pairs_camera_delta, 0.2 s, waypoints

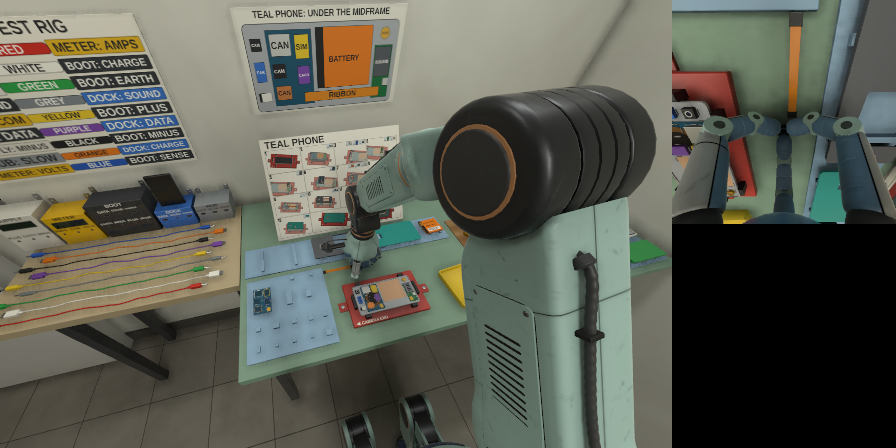R 64 125 707, 0 70 71, 28 -68 68, 10, tips 0 -13 133, 10 6 133, -12 7 133. Base. Head -14 46. Camera 1396, 0 -70 -72

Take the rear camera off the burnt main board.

position x=+0 y=+1 z=+2 rotation rx=-0.3 ry=-0.7 rz=-0.4 grip=+8 thumb thumb_x=+0 thumb_y=-4 thumb_z=+0 index index_x=+4 index_y=+2 index_z=+0 middle middle_x=-4 middle_y=+2 middle_z=+0 | base forward=-1 left=+0 turn_left=+0.0 | head pan=-0.1 tilt=+0.0
